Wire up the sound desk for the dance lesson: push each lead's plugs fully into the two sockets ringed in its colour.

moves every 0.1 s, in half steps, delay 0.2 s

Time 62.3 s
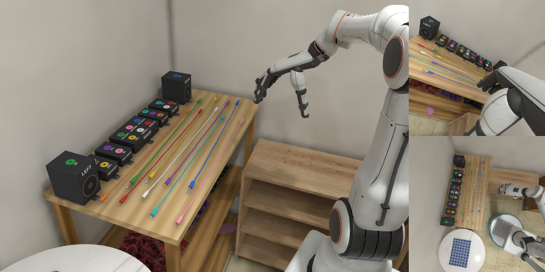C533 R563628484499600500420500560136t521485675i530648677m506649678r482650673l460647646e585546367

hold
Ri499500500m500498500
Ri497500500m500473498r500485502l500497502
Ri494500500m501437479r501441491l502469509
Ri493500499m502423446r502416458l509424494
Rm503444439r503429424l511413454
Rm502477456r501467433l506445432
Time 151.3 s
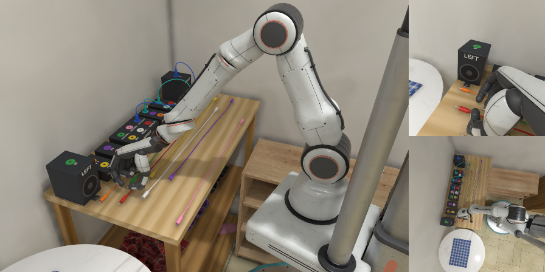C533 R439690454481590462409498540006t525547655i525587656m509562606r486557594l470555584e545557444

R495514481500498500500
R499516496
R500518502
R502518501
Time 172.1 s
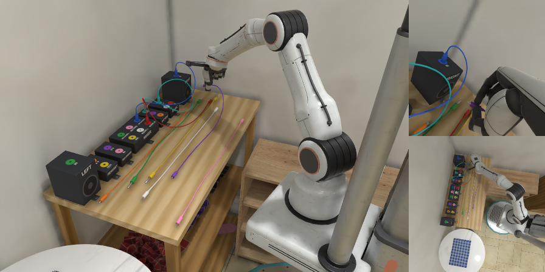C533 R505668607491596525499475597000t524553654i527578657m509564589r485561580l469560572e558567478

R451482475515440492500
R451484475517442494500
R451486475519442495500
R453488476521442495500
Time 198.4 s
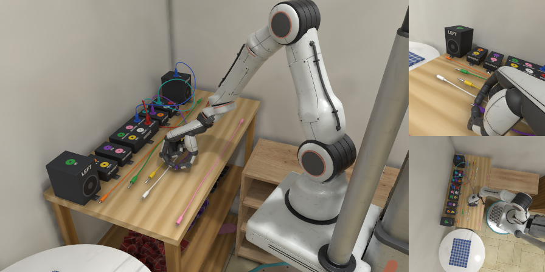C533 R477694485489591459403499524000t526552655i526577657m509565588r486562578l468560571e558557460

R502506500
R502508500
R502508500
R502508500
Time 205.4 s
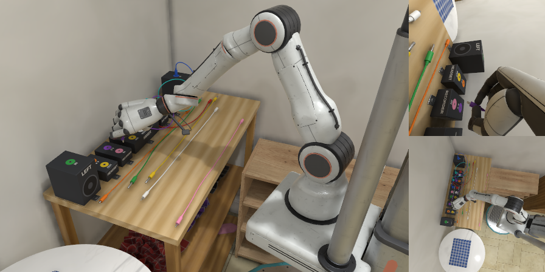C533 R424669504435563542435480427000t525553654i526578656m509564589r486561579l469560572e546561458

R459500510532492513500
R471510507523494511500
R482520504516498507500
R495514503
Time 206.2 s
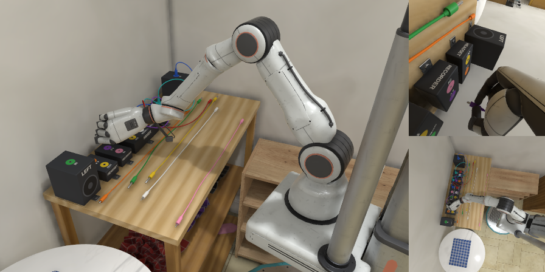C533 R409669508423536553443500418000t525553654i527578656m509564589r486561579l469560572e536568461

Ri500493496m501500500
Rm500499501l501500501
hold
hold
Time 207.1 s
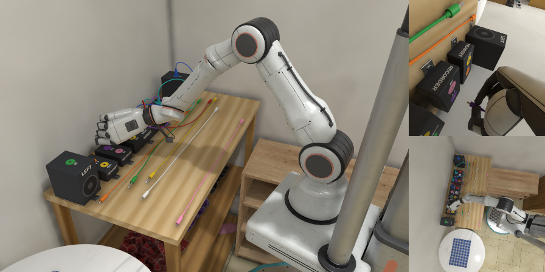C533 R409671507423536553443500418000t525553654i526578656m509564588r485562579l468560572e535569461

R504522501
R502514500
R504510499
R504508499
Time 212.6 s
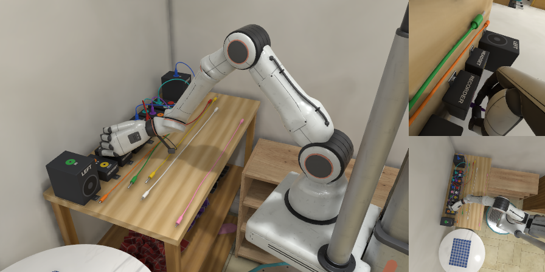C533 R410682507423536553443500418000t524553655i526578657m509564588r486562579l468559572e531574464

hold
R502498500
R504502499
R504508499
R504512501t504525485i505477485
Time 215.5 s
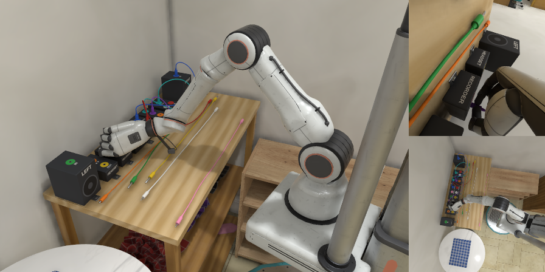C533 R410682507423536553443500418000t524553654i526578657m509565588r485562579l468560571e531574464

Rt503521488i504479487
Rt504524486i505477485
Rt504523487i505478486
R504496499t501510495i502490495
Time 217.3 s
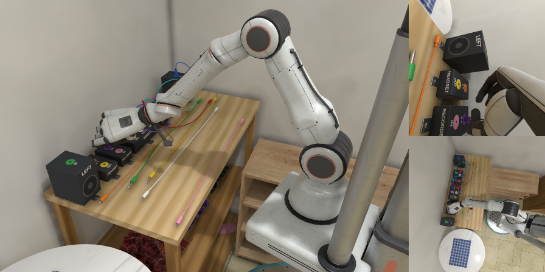C533 R416675496452576545418479447007t524546655i525587657m509563599r486557592l469557582e540562452

R505498470466550487500m500500503
R507498470468552487500l500500501
R507496470472554486500m500500502
R510494471474554487500
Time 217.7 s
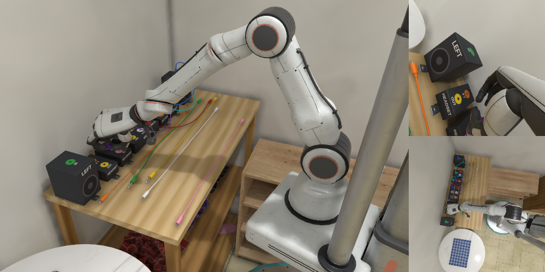C533 R418675488475591532403478487007t524546655i525587657m509562603r486557594l470556584e542559445

R511494469477554489500
R513496468478556493500
R514498464480558494500
R514500464481558498500
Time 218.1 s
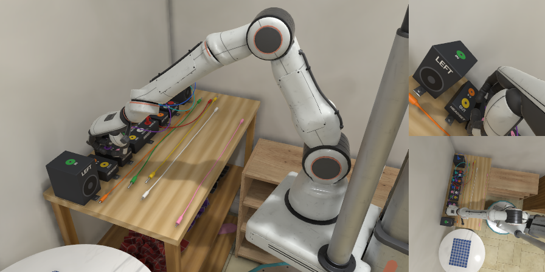C533 R421676481495598518405489531007t524546655i525587657m509562605r486557594l469556584e541559440

R512502462482558500500
R514506464486558501500
R514506462489558505500
R516508461491558506500
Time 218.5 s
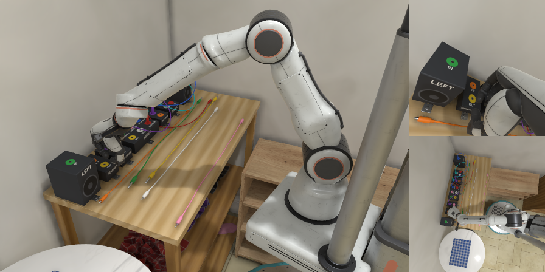C533 R424676472500600503428498569007t524546655i525587657m509562605r486557594l469556584e539559436

R515510459496558507500
R513512458498558511500
R508512457501558512500
R505514458501556514500
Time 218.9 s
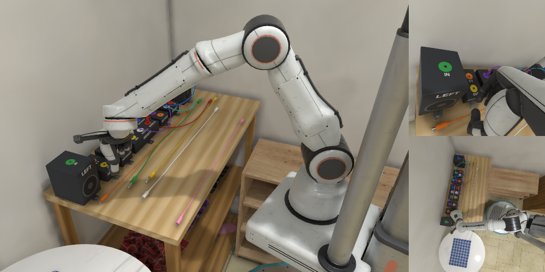C533 R427678463494600497465501594007t524546655i525587657m509562605r486557594l469556584e535561431

R501516459504554516500
R501516461504550518500
R500514463504544516500
R501516467503538514500
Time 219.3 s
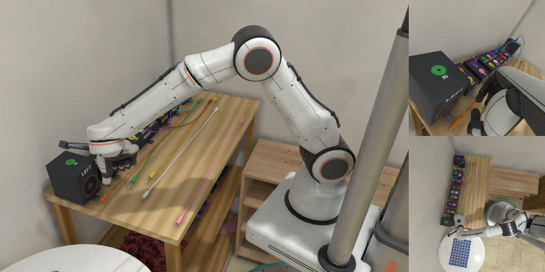C533 R427680455482598503508498600007t524546655i525587657m509562605r486557594l469556584e529565424

R499516471505532513500
R501520477505524511500
R502522483502518508500
R504518491501510504500
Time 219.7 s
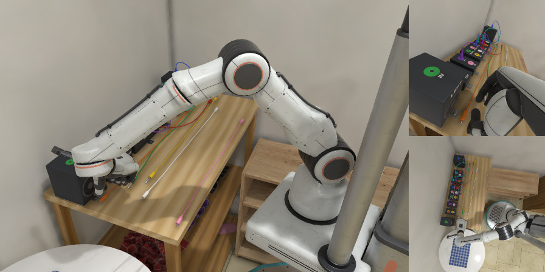C533 R426683448473595514538497592007t524546655i525587657m509562605r486557594l469556584e523571419

hold
hold
hold
R489502507500498500500t500502500i500498499
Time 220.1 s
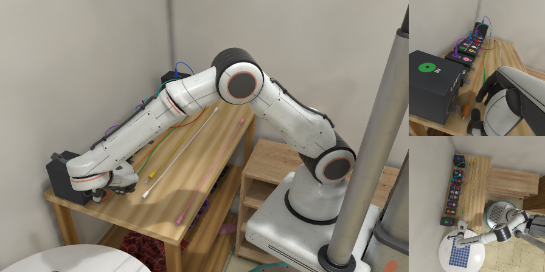C533 R426687446471594518546498589007t524546655i525587657m509562605r486557594l469556584e520574417

R478508513498494500500t501505500i501494500
R473510517498492500500t500505500
R473508515500494502500t500504500i500495500
R475508514500494502500t500503500
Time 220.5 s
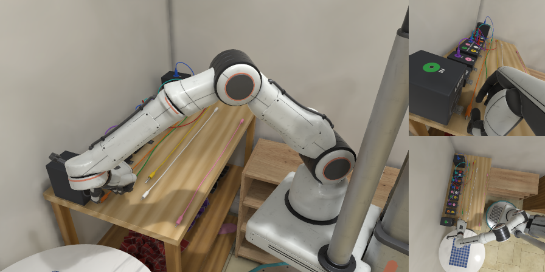C533 R423688447471594517544498590004t524548655i525585657m509562605r486557594l469556584e519576418

R477510514499492502500t500499500i500498499
R486514509t501504498i501493497m500500498r500501497l501500498
R497522503t500500499i500499500m499500501r500501500l501500500
R502522500t501505498i501496498m500500499r500500498l501500499
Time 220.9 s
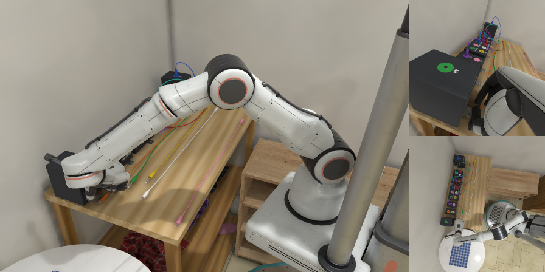C533 R417691450469594515540499592000t524552655i526580657m509562605r486557594l469556584e516579419

R504520499t499500501i499503501m500500502r500500501l500499501
R502514500m500500501
R504510501500502500500
R508502498500510500500t500499501r500500501
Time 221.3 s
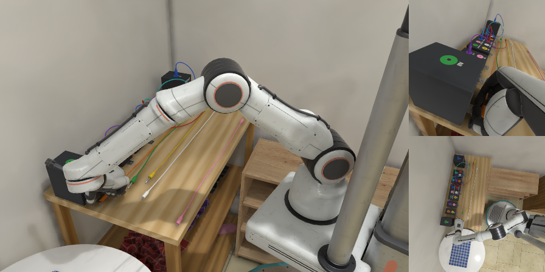C533 R416696450469594514539499592000t525555653i527577655m509562604r486557593l470556584e514581419

R515500494500518500500
R517500492500522500500
R517498492500524500500
R517498492500524500500
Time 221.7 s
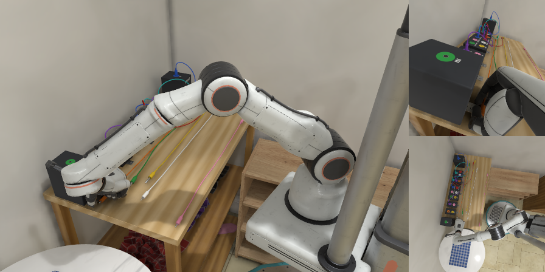C533 R418697449470594516545499589000t524554655i526579656m509562606r486557594l469555584e513583418

R517498492500522500500
R517498494500522500500
R515498494500522500500
R509500496500514500500
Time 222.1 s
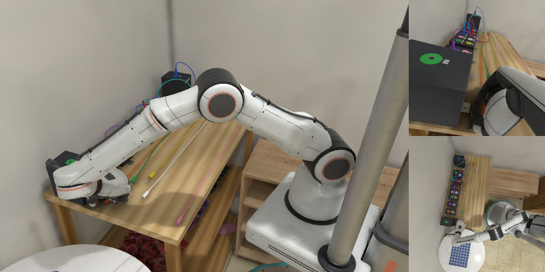C533 R421697448473594522560499580000t524554655i526579656m509562606r486557594l469555584e510587417

hold
hold
hold
hold
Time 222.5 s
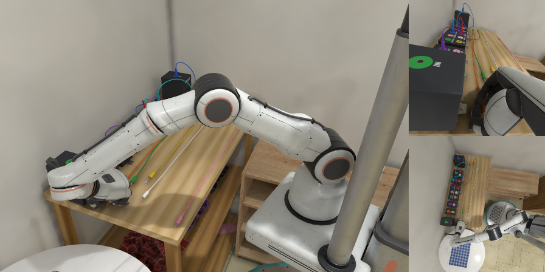C533 R423697447476594524568499573000t524554655i526579656m509562606r486557594l469555584e509589417

Ri500501501
R502498501
hold
hold
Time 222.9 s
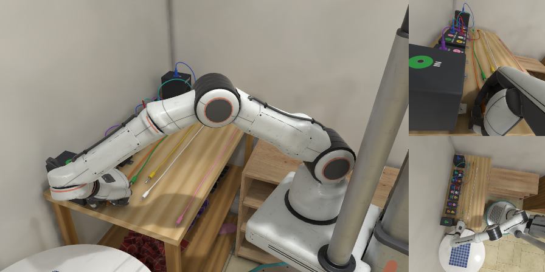C533 R423697447476594524568499573000t524554655i526579656m509562606r486557594l469555584e509589417

hold
R506474499502498500500t500495500i499505500
R511454493502492500500t500490500i498510500
R519458485504484499500
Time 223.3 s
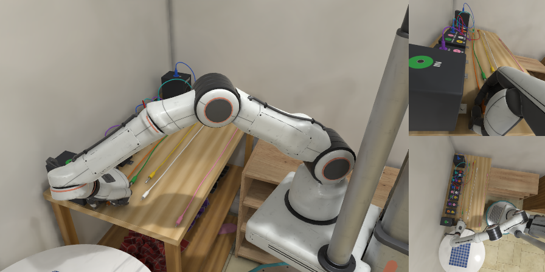C533 R423697447476594524568499573000t524554655i526580657m509562606r486557594l469555584e509589417

R527478483508476498500
R529490483510468498500
R528494487508464498500
R522496499507462503500
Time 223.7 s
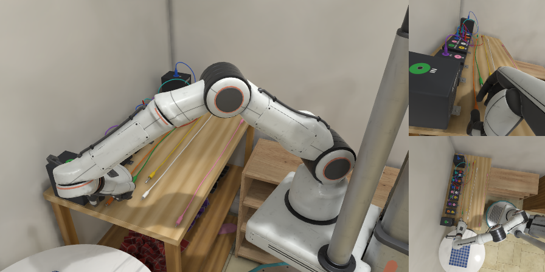C533 R426690445474593524559496581010t524544655i525589657m509562606r486557594l469555584e515581415

R514494507505458505500
R511494512501456506500
R512494516499454506500
R516494515499452504500
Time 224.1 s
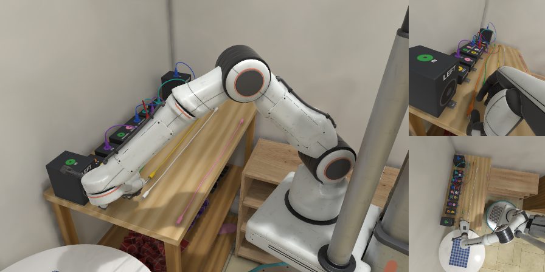C533 R430689444464592519529491595011t524543655i525590657m509562606r486557594l469555584e527568416

R519496512499450502500
R519496510499450502500
R519494510496452501500
R518494508494458499500
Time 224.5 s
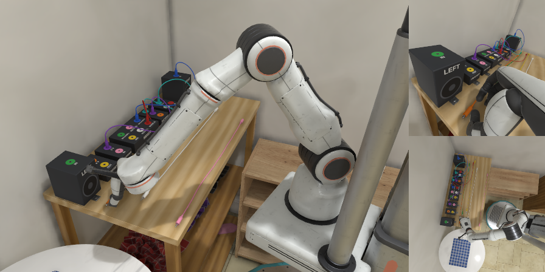C533 R432689446458591505497493600011t524543655i525590657m509562606r486557594l469555584e535561420

R514496507492466500500
R505502505494474499500
R501508504496482499500
R500506502498492499500
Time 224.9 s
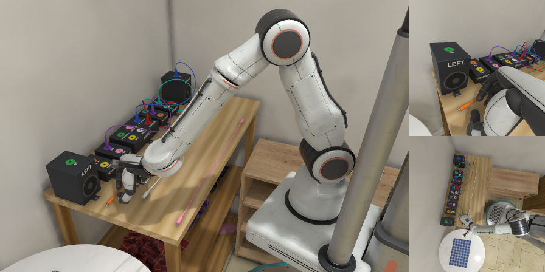C533 R435689446459591488466497594011t524543655i525590657m509562606r486557594l469555584e544556426

hold
hold
hold
hold
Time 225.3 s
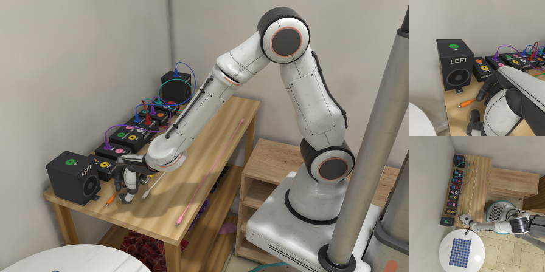C533 R435690446461591483458499591011t524543655i525590657m509562606r486557594l469555584e545556428

R484502502500498500500t500497500i500503499
R466506502500496502500t500495500i500504499
R459508499t500496500
R463506498500498502500
R477510499
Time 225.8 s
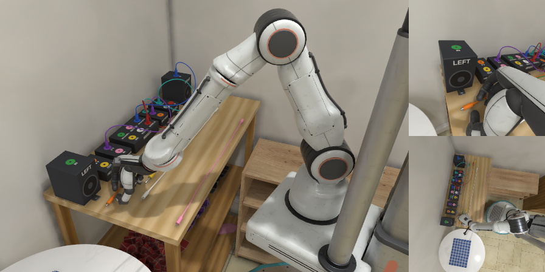C533 R430691446461591483456499590016t524540655i525593656m509562606r486557594l469555584e540558428

R494516501
R504518501500500500500
R504518501
R502514501
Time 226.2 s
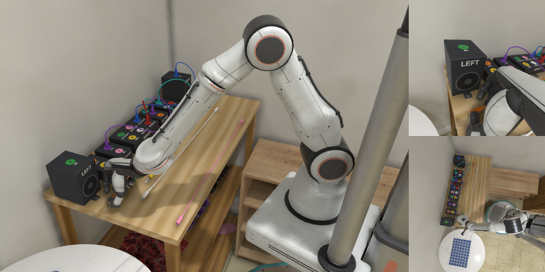C533 R426694446461591482456498590017t524539655i525594656m509562606r486557594l469555584e536560428

R502510501
hold
R504502499
hold
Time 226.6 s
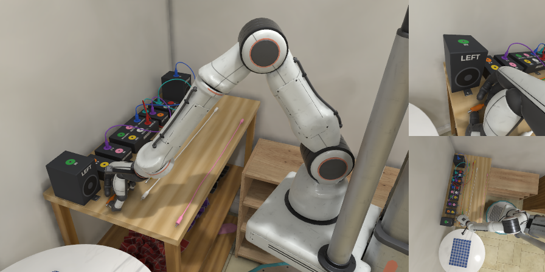C533 R426697446461591482456499590017t524539655i525594656m509562606r486557594l469555584e534562429

hold
Rt500505500i500498500
Rt500507500i500495500
R502500501
Rt499503500i500495500
Ri500495500
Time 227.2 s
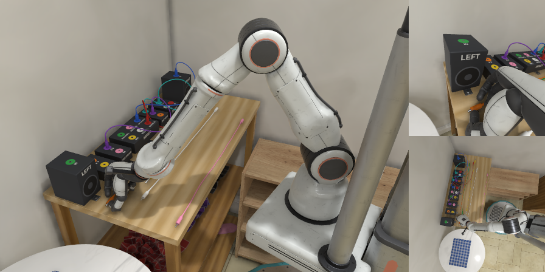C533 R426697446461591482456499590013t525543654i525592656m509562605r486557594l469555584e534562429

hold
Rt499501500i500495500
Rt500503500i501495500
Ri501495500
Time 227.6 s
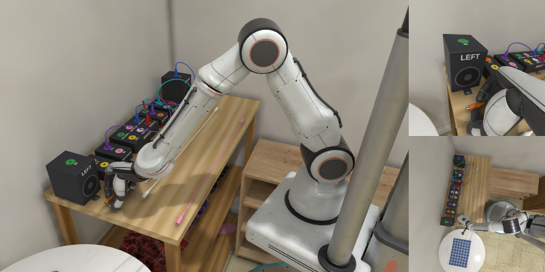C533 R426697446461591482456499590006t525546654i525586656m509562605r486557594l469555584e534562429

Rt500503500i501495500
Rt499503501i499500500
Rt499499500i499500499
Rt500506497i501493496m500500498r500500498l501501498
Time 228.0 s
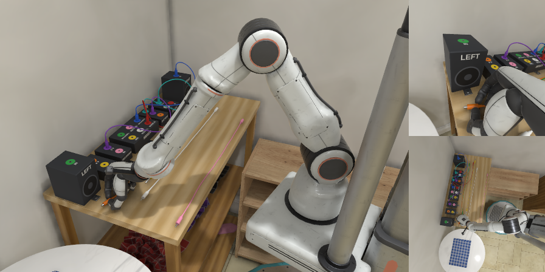C533 R426697446462591482456499590002t525548654i526581657m509562605r486557594l469555584e534562429

Rt501514493i503484492m500499495r500500496l501501496
Rt502519491i504481490r500500496
Rt502516493i503485493m500500495r500500496l501501496
Rt501513495i502489495m500500495r500500496l501501496
